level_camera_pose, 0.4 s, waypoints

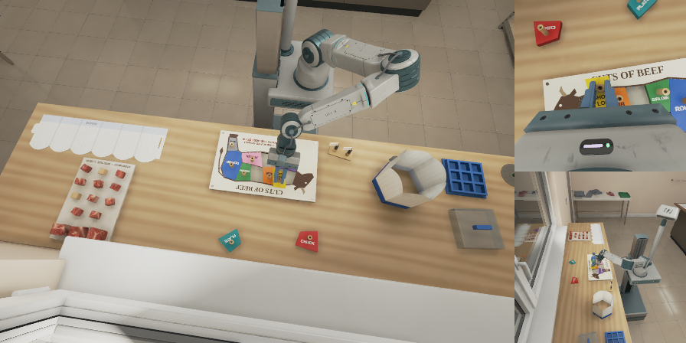R 82 877 286, -12 82 -56, -98 0 20, 15. Base. Camera 1827, 0 94 34, 100 0 0
R521719321488582444402500520015 B500500500

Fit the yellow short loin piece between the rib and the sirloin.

R502720330488582445402500522000 B501500500
